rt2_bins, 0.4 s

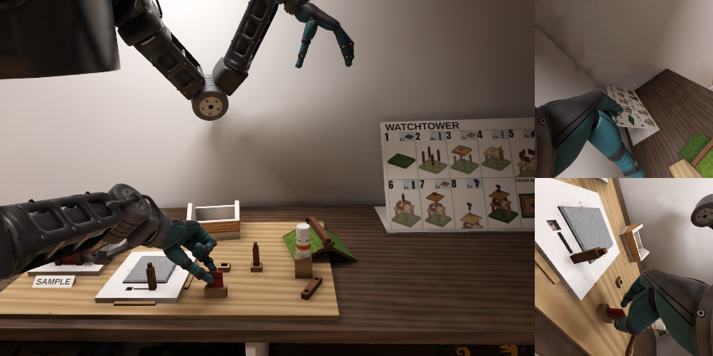R 242 -21 65, 62 0 -79, 1 100 0, 11, tips 15 28 124, 16 65 125, 7 43 74, -10 40 66. L 487 315 432, 0 0 -100, -100 0 0, 96, tips 15 12 123, 21 -106 124, 4 -106 125, -13 -107 122. Base. Camera 405 -710 456, -6 96 -29, 100 5 -4

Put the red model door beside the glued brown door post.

0 131 128 124 128 128 128 225 128 128 128 128 128 128 128 128 128 128 128 128 128 128 128 128 128 128 0 128 128 128 128 128 128 128 128 128 128 128 128 128 128 128
